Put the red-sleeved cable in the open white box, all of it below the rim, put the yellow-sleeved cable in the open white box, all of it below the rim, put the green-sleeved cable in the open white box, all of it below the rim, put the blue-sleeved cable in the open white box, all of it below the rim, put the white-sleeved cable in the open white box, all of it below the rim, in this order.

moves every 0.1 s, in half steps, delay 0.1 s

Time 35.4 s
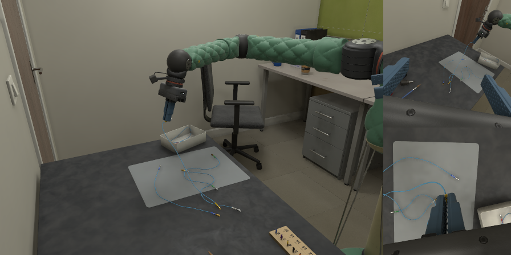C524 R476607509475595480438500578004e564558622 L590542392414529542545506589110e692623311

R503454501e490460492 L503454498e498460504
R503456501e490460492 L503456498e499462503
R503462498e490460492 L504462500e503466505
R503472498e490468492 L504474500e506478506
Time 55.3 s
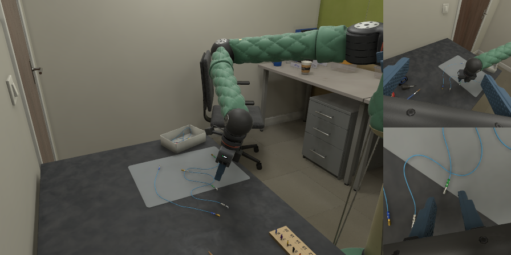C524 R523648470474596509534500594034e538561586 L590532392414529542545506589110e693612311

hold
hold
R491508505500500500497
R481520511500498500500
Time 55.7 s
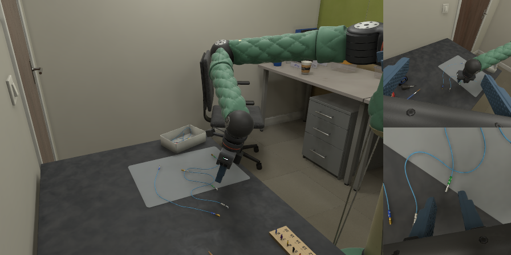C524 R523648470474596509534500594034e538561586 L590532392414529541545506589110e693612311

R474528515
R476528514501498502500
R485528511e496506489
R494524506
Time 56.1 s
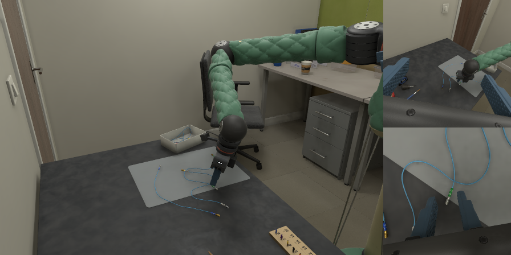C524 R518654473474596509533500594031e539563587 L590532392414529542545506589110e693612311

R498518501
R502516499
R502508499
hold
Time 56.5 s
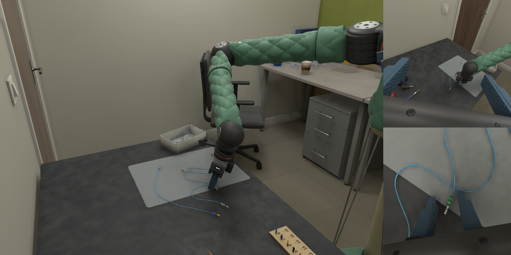C524 R517659473474596509533500594031e539564587 L590532392414529542545506589110e693612311

hold
R503498501500500500497
hold
hold
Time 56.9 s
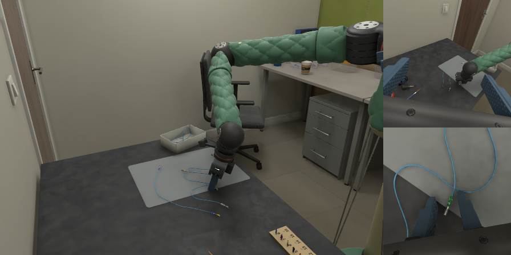C524 R517659473474596509533500594029e539564587 L590532392414529542545506589110e693612311

R502496499500500500497
hold
R502498499500500500497
hold
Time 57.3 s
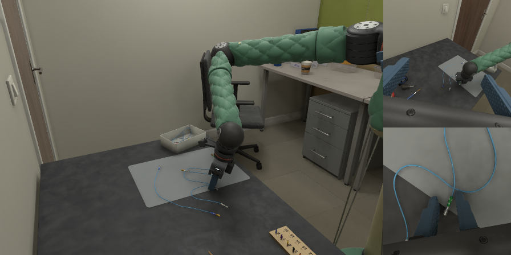C524 R517659473474596509533500594022e539564587 L590532392414529542545506589110e693612311

R504496500500500500497
hold
R502498499500500500497
hold
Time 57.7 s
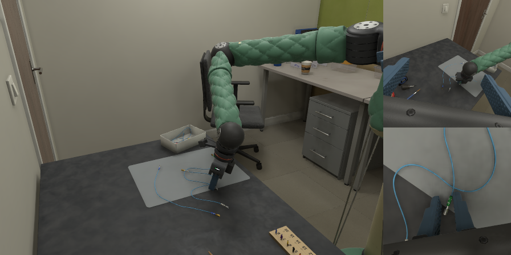C524 R517659473474596509533500594016e539564587 L590532392414529542545506589110e693612311

R503496501500500500497
hold
R503498501500500500497
hold
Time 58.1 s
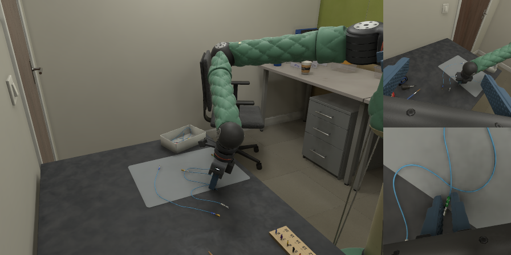C524 R517659473474596509533500594010e539564587 L590532392414529542545506589110e693612311

R502496499501500502497
hold
R502498499500500500497
hold
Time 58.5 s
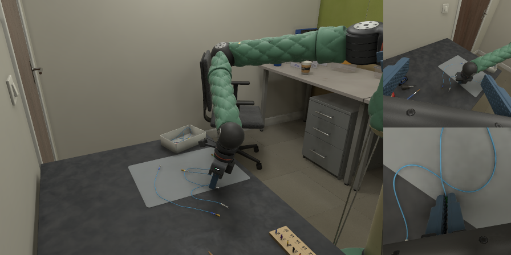C524 R517659473474596510533500594004e539564587 L590532392414529542545506589110e693612311

hold
hold
hold
R503484501500498500507
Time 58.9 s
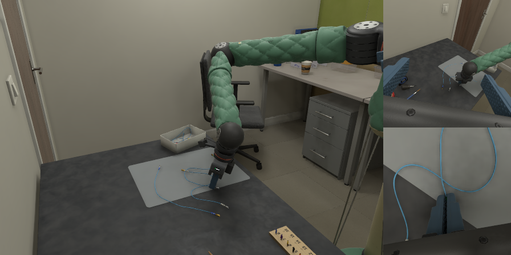C524 R517659473474596509533500594003e539564587 L590532392414529542545506589110e693612311

R504470502
R503454505501498502500
R505446509501496502500
R507436519501496502500
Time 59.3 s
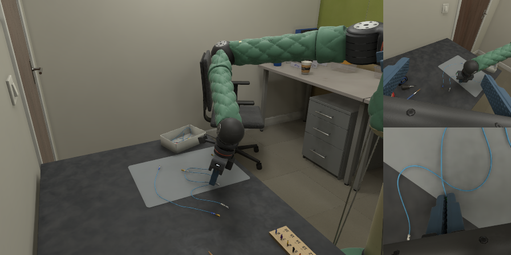C524 R517653474474596509532500595004e540561590 L590532392414529542545506589110e693612311

R508430530501494502500e514470531
R512422540501494502500e520464542
R513418546503494501500
R516414551504492502500
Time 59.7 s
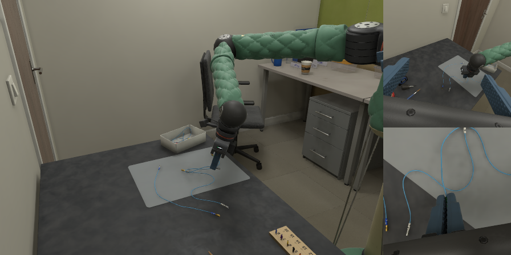C524 R519638481472596508528500596004e545554600 L590532392414529542545506589110e693612311

R516410555504492502500
R520408562504492502500
R520404562501492502500
R521406564503492501500
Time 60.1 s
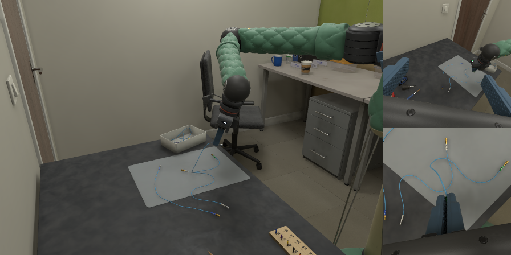C524 R522620493470595509522498598004e556549614 L590532392414529542545506589110e693612311

R520404562504492502500
R519406561504492502500
R519406561503492501500
R517404562503492501500
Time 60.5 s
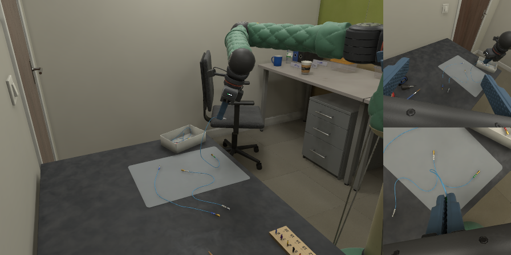C524 R526600506468594508516497599004e569545627 L590532392414529542545506589110e693612311

R516404560501494502500
R512402560501494502500
R507402559503496501500
R499402558503496501500
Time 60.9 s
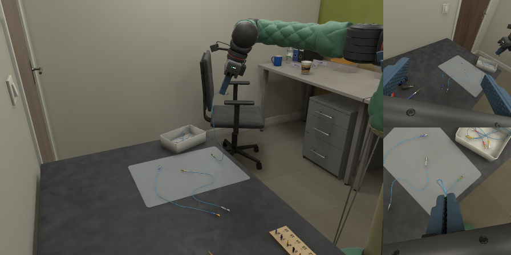C524 R528581519467594507511496599004e581543636 L590532392414529542545506589110e693612311

R494402557
R483406554e517504513
R475412549e505504504
R468426544e496502500
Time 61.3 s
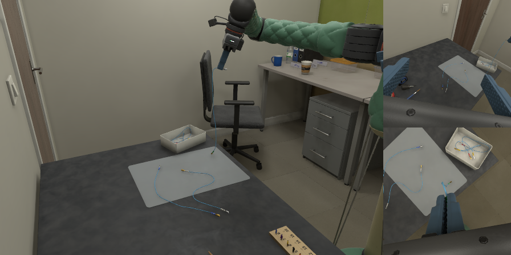C524 R526561530467594507509496599004e587544640 L590532392414529542545506589110e693613311

R463432540e495498499
R459444538e493498495
R454450541e493496495
R452462544e494498497
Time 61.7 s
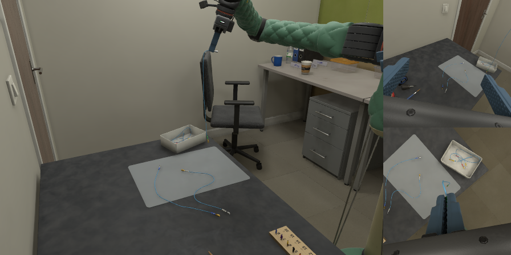C524 R517549539467594507509496599004e587543640 L590532392414529542545506589110e693612311

R449468548e497502499
R450478550
R452484549
R457490541
